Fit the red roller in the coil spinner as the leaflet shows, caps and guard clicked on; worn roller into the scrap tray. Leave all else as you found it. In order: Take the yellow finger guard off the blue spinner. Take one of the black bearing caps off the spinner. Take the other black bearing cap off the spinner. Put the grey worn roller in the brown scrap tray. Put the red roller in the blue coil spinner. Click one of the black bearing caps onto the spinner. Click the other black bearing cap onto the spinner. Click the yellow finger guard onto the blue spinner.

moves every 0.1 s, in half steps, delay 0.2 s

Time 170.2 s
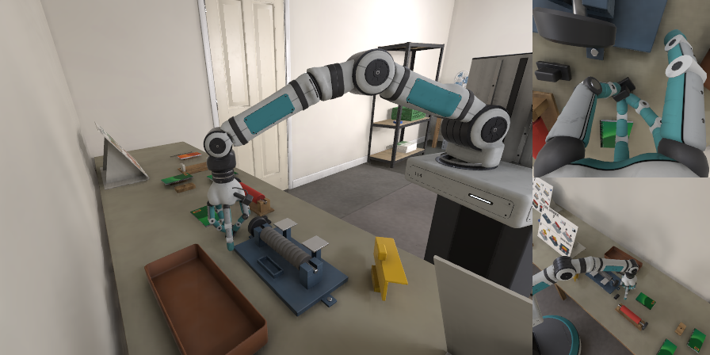C522 R468601406501600500402501517016t500484645i590471645m509514645r492514645l411471645e563501415

Rt500498501i513496492m501501501r498501501l486495492
R501494502t500497501i515495491m502501501r498501501l484495491
R501482502t500498502i515495490m502501502l485495490
R502468500500498502500t500496501i511496491m503502501r497503501l489497491
R507454498500492508500t500493501i508498493m504505501r496505501l494498495
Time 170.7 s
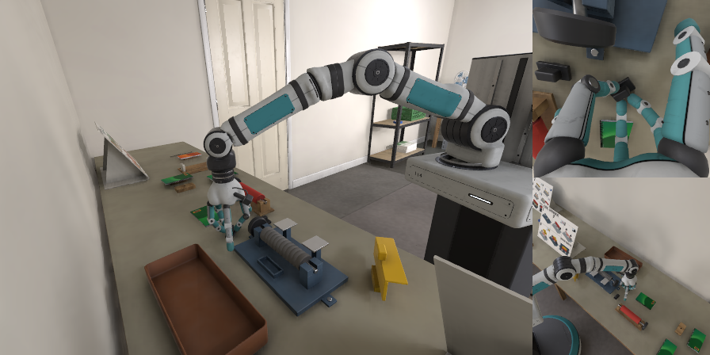C522 R468599406501600500402501517022t500481646i604466636m511516646r489516646l395466636e563501415

R511444497498486516500t500490500m506507500r494508500
R523440491494482523500t500489500i503499497m507509500r493509500
R537442485494478525500t500489500m507510500r493509500l496499496
R549450477496476526500t500493500m505507500r495507500
R554458472498476524500
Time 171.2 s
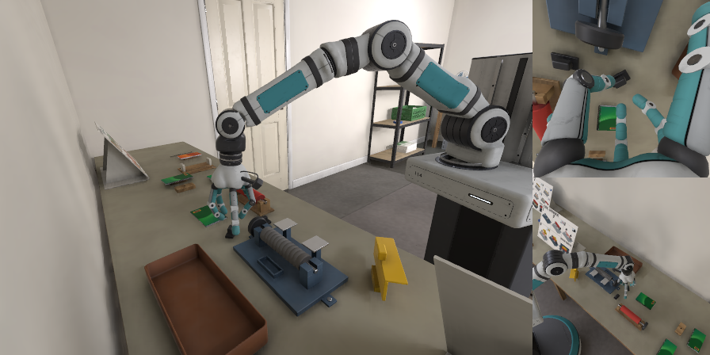C522 R471587404487599497401488506043t500470647i612464630m517523646r483524646l390464632e571488416

R561464470498476524500i501500500l497499497
R566470467497474522500l497499497
R571478462497472520500l496499496
R575486457497472520500l497499497
R580494454498472518500
